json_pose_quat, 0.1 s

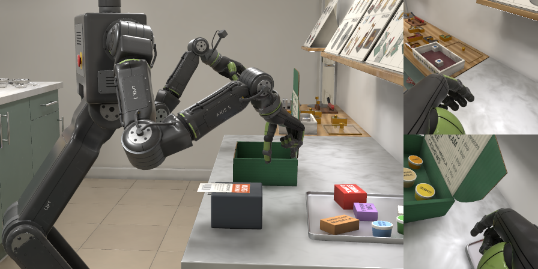R 383 -384 112, 2 10 -100, 95 32 5, 47, tips 15 4 124, 15 89 126, 6 44 74, -10 40 66, -22 40 59. L 558 302 231, 41 -53 -74, -79 -61 0, 62, tips 15 -9 125, 21 -85 126, 4 -86 125, -12 -86 122, -27 -88 109. Base. Camera -244 -1741 415, 29 94 -17, 96 -30 0
{"right": {"position": [0.383, -0.384, 0.112], "rotation": [0.022, -0.583, -0.811, -0.044], "gripper": 0.047, "thumb": [0.015, 0.004, 0.124], "index": [0.015, 0.089, 0.126], "middle": [0.006, 0.044, 0.074], "ring": [-0.010, 0.040, 0.066], "little": [-0.022, 0.040, 0.059]}, "left": {"position": [0.558, 0.302, 0.231], "rotation": [0.159, 0.838, -0.410, 0.323], "gripper": 0.062, "thumb": [0.015, -0.009, 0.125], "index": [0.021, -0.085, 0.126], "middle": [0.004, -0.086, 0.125], "ring": [-0.012, -0.086, 0.122], "little": [-0.027, -0.088, 0.109]}, "base": [0.000, 0.000, 0.000]}

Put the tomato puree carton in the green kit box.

{"right": {"position": [0.418, -0.437, 0.104], "rotation": [0.060, -0.655, -0.749, -0.083], "thumb": [0.015, 0.005, 0.124], "index": [0.015, 0.090, 0.126], "little": [-0.021, 0.040, 0.059]}, "left": {"position": [0.558, 0.301, 0.230], "index": [0.021, -0.085, 0.125], "middle": [0.004, -0.085, 0.125]}}
